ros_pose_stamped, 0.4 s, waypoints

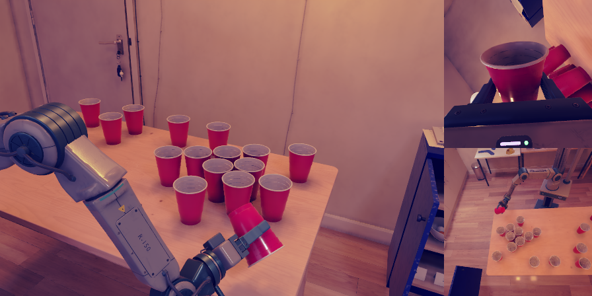R 612 -463 123, 99 4 9, 5 61 -79, 73. Base. Camera 133 -866 620, 62 66 -43, 74 -67 3
pose: {position: {x: 0.6118, y: -0.4631, z: 0.1229}, orientation: {x: -0.312, y: 0.596, z: -0.316, w: 0.669}}
gripper: {position: 0.0731}
base: {forward: 0.0000, left: 0.0000, turn_left: 0.000}

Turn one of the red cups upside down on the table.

pose: {position: {x: 0.6037, y: -0.4705, z: 0.1049}, orientation: {x: -0.123, y: 0.645, z: -0.011, w: 0.754}}
gripper: {position: 0.0720}
base: {forward: 0.0001, left: 0.0000, turn_left: 0.000}
